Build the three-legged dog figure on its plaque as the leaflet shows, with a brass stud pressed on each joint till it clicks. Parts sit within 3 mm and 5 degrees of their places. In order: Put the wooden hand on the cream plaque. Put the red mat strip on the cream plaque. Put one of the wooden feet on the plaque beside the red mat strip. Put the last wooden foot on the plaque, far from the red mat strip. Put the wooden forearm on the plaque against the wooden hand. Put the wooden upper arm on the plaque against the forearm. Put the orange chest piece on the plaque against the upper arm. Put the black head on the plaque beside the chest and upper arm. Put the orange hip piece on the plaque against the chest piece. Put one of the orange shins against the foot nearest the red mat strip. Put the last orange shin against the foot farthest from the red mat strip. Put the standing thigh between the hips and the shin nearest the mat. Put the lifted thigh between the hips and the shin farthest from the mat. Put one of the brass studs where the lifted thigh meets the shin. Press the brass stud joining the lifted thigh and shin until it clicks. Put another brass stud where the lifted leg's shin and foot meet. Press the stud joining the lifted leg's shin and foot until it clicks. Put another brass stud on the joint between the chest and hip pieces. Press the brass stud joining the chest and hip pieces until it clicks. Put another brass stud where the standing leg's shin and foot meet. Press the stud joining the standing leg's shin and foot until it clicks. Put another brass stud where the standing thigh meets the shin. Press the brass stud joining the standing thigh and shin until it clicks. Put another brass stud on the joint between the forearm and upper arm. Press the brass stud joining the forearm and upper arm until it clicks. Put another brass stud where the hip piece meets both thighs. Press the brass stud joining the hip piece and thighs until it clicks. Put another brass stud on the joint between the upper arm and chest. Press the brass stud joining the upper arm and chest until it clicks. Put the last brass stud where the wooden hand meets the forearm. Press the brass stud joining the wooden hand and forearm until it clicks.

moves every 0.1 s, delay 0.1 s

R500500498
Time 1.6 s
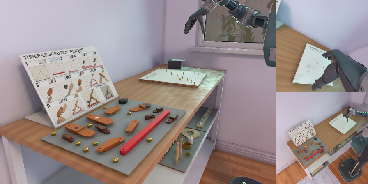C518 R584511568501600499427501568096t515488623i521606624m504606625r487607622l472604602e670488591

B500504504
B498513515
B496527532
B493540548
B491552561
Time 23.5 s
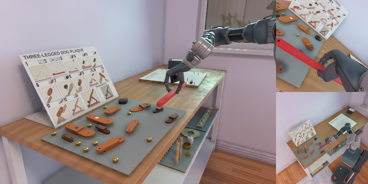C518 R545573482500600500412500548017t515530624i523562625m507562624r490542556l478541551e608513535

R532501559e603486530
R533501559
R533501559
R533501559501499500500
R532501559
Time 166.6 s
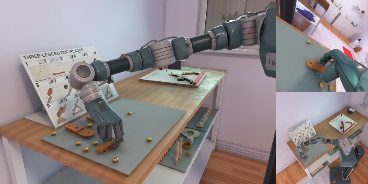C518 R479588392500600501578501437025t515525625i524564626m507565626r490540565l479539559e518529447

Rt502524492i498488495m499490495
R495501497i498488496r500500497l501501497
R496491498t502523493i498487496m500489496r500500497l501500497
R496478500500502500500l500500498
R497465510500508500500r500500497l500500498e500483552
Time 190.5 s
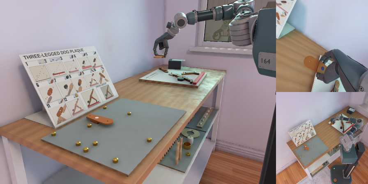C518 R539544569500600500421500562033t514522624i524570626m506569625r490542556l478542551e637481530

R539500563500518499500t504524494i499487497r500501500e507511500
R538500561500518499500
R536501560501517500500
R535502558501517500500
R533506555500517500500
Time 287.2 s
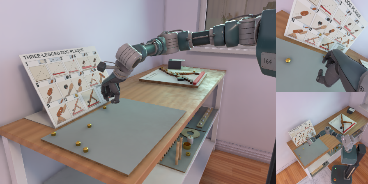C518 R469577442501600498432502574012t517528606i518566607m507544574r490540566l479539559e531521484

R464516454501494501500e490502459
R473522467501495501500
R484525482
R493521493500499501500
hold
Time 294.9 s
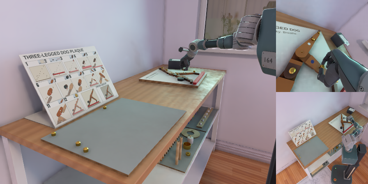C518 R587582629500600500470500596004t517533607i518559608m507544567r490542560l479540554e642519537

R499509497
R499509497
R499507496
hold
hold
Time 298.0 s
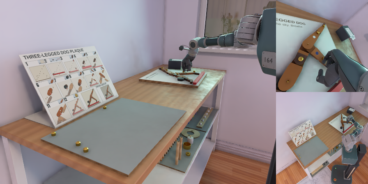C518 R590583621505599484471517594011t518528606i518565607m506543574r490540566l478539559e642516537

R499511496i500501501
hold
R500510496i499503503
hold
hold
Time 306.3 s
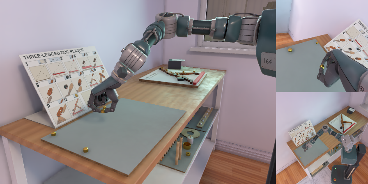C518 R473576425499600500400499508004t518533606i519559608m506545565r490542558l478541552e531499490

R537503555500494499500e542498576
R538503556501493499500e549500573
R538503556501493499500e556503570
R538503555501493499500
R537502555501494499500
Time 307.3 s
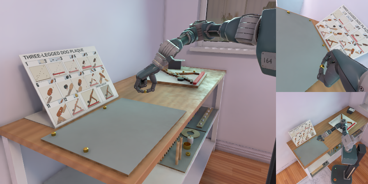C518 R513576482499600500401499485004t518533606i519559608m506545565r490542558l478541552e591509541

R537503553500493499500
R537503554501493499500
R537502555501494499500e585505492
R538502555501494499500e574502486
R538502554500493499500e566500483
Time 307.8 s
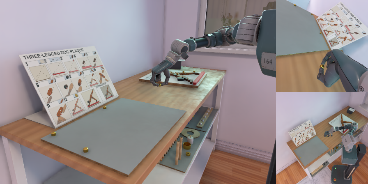C518 R532577510500600500403500475004t518533606i519559608m506545565r490542558l478541552e630514541

R537502554500493499500e556499482
R537502554500493500500e547505481
R537501554500493500500e539512481
R537501553500493499500e530517483
R537501553501493499500
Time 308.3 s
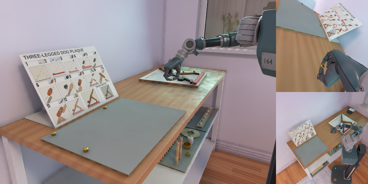C518 R552577539499600499407499464004t518533606i519559608m506545565r490542558l478541552e651516533

R537501553501493499500
R537500553500493500500
R537501553500493500500
R537502554501493499500
R535503550501493499500
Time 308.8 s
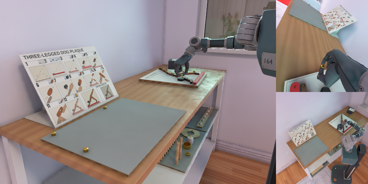C518 R572577567499600499412499453004t518533606i519559608m506545565r490542558l478541552e654520530

R531505544500494499500
R523509533500495499500
R514514520501497499500
R506513509
Rt499501500
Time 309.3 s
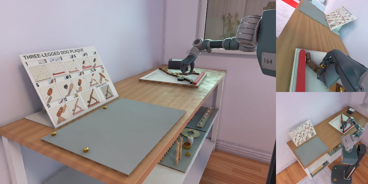C518 R583582583499600499415499447004t518533606i519559608m506545565r490542558l478541552e649522533

R499502499i500497498m500500501r500500501l500499501
Rm500499502
Rr500500502l501499502
R500501497m500500502
R501503497
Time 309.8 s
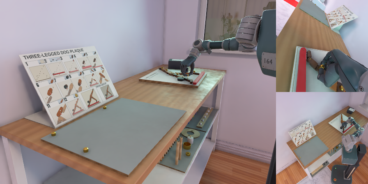C518 R583582583500600500415500447004t517533607i518559608m506544567r490542560l479540554e649522533

R501505498
R500505498
R499505498
R499507497
R499507498
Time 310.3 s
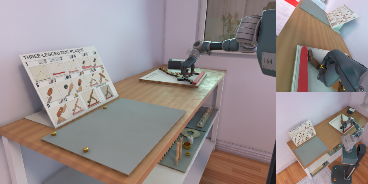C518 R583585583500600500415500447004t517533607i518559607m506544567r490542560l479540554e649523533

hold
hold
hold
Rt500501499i500498499
Rt501500500i500499500
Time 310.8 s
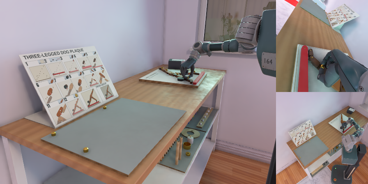C518 R583586583500600500415500447004t517533607i518559607m506544568r490542560l479540554e648523533

Rt500499500i500501500
Rt500498501i500502500
Rt500497500i500502499
Rt500497500i500503500
Rt499497500i499504500r500500501
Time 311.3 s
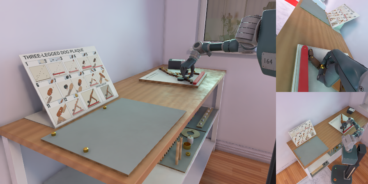C518 R583586584500600500415500447009t517530607i518562607m506544568r490542560l479540554e648523533

R499500497t500498500m500499503r500499503l500500502
Rm500499505r500498503
Ri500501500m500500505r500499503
R499499498r500500502l500500502
R499497498m500500502r500500502
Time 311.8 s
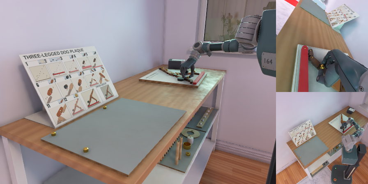C518 R583586583500600500415500447012t517528607i517566608m506544573r490540564l478540557e649523533

R500493498r500500502
R500490498m500500501l500500501
R504489501502500497500
R511489505505500493500
R516492508506500490500l501499501
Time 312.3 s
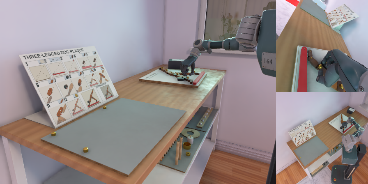C518 R585581585504600503415505447012t517528607i518566608m506543574r490540566l478540559e650520533

R517497509506500490500
R512502506504500492500
R505504502
R501506499
R499507498
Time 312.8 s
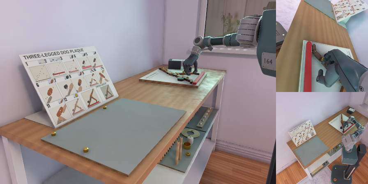C518 R591581589514599508416517448012t517528607i518566608m506543574r490540566l479539559e650516534

R499508497
R499508497
R500509497
R500510498
R501511499
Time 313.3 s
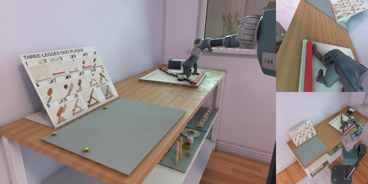C518 R591583588513599508416515448011t517528607i518564606m506543574r490540566l479539559e649517534

Ri499503503
hold
hold
R501512498i499503504
R501515498i499504504
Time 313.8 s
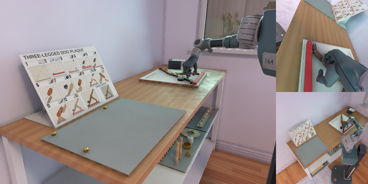C518 R590583588512599507416514447011t517528607i518564606m506543574r490540566l479539559e648518534

hold
R502515499
Ri499506505
hold
Ri498507505
hold
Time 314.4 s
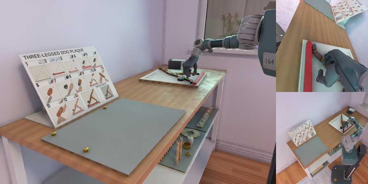C518 R590584588511599507416512447011t517528607i518563607m506543574r490540566l479539559e648519534

R502513499i498508505
R501503498
R499493494503501496500
R488487478502503497500i499507504
R476483460502504499500
R468487447502505500500i501498498
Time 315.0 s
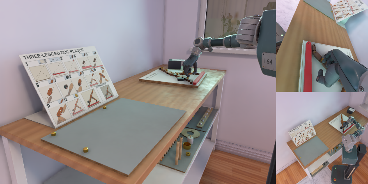C518 R588580584513599507415515450015t517528607i516571612m506543574r490540566l479539559e653516532

R465493443501506501500i501495496
R464498443500506501500i501495496
R463500443500506501500
R463501442500507502500
R463501442499507502500
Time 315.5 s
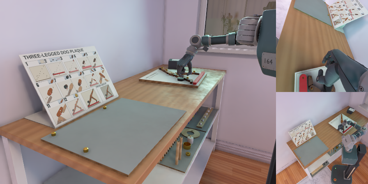C518 R570577556513599508410515458013t518528607i518566608m506543574r490540566l479539559e656512530

R462500442499506502500
R462501442500506501500
R462501442500506501500e479498512
R463501442500507502500e475503511
R462500442499507502500e469508512
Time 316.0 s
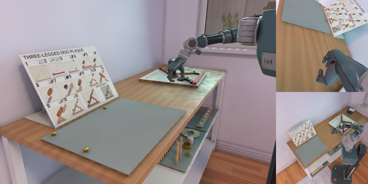C518 R552578527511599507406512468013t518528607i518566608m506543574r490540566l479539559e644509537

R462500441499506502500e463506513
R462503440500506501500e456509513
R463501441500507501500
R462500441499507502500
R463501440499506502500
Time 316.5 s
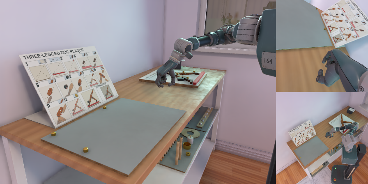C518 R533577499508599505403509479013t518528607i518566608m506543574r490540566l479539559e614511543

R463501440499506502500
R463501440500506502500
R463502440500507501500
R463501440499506501500
R463501441499506502500
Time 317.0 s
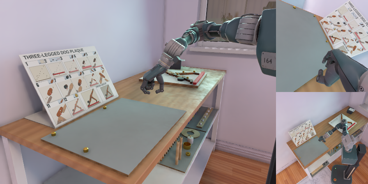C518 R514577469507600504401507490013t518528607i518566608m506543574r490540566l479539559e571505534

R463500441499506502500e447491465
R464501441499506502500e451491460
R463500442499506502500
R464501442499506501500
R464501442500506501500
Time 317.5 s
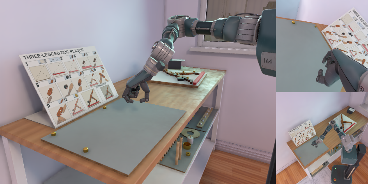C518 R496577440504600502400504501013t518528607i518566608m506543574r490540566l479539559e541502507

R464501442500506501500e472500452
R463501442499506502500e477501452
R463501443499506502500e482502453
R463502443499506502500
R463504443499506501500
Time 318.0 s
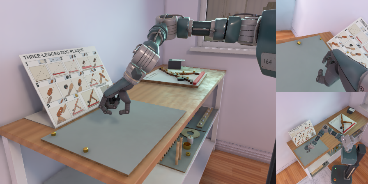C518 R477577412503600501401503512013t518528607i518566608m506543574r490540566l479539559e527504475

R464507444499506501500
R468513451500506502500
R473520460500505502500
R482524475500503502500e502513475
R490523488500502501500
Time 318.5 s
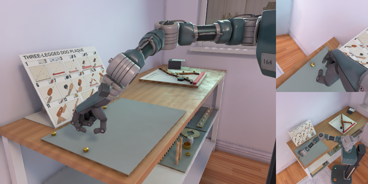C518 R462582387501600500402501521013t518528607i518566608m506543574r490540566l479539559e527513446

R495516496
hold
hold
hold
R498509499
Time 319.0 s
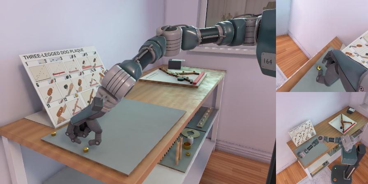C518 R461587386500600500402500522013t518528607i518566608m506543574r490540566l479539559e527515444

R498516499
R498520499
R498516498
R498510498
R498505498
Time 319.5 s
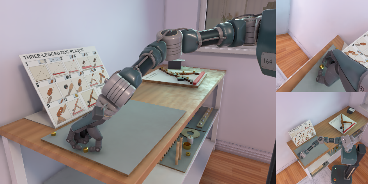C518 R461593386500600500402500522013t518528607i518566607m506543574r490540566l479539559e528519443

Rt500499499
Rt500501499i500497499m500500499r500500499l500500499
Rt500503499i500496499m500500497r500500497l500500497
Rt500503499m500500497l501500497
Rt500501501i500499501m500500501r500500501l500500501
Rt500503501i500496501l500500503
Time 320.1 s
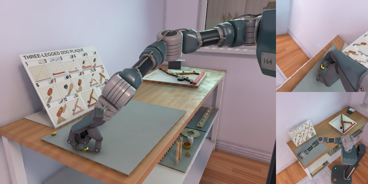C518 R461594386500600500402500522008t518530606i518563607m506543572r490540564l479539557e528519443

Rt500503501
Rt500504500i501495500
Ri501495500
Rt500500499i500498499l500500499
R499503498t500502498i500497498m500500497r500500497l501500497
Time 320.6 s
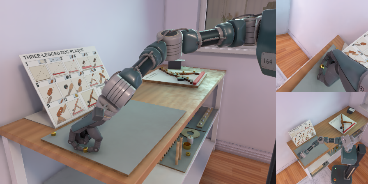C518 R461593386500600500402500522004t517532607i518559608m506543574r490540566l478539560e528519443

R499503498500500500500
Rt501505498i501496498m500500497r500500497l501501497
Rm500500497r500500497l500500498
Rm500500497l500500498
R498499498t500503499m500500497r500500497l500500498
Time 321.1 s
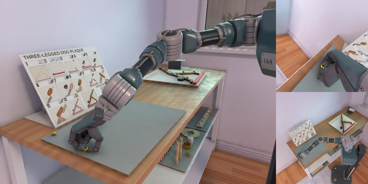C518 R461593386500600500402500522003t518533606i519559607m506544569r490540561l479540555e528519443

R498494498
R498484499500501500500m500500497r500501498l500501498
R500476504500502500500e494478524
R506469517500504500500e493470539
R513469533500506500500m500501499r500501499l500501499
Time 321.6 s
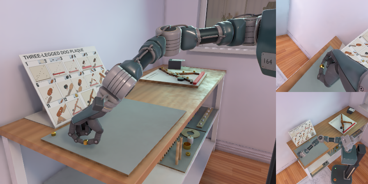C518 R462584389500600500403500525003t518533606i519559608m506544565r490541559l478541553e526512448

R519477548500507500500
R523487557501507499500
R525496561501508499500e509484573
R525500562500508499500
R526503563500508499500
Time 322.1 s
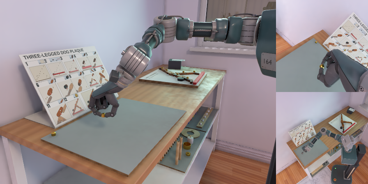C518 R474576417499600500407500537004t518533606i519559608m506544564r490541558l478541552e528503478

R526502563501508499500
R526503563501508499500e529494566
R526503563501508499500
R526502563501508499500
R526502563501508500500
